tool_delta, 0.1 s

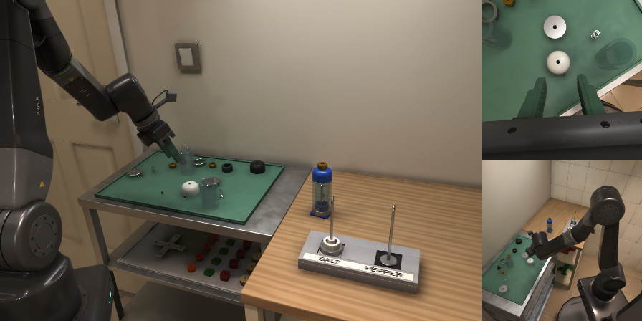R -221 455 1028, 34 91 25, 61 -1 -79, 38. Base. Camera 603, -3 43 90, 100 7 0

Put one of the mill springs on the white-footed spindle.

R495449514496505509500 B500500500
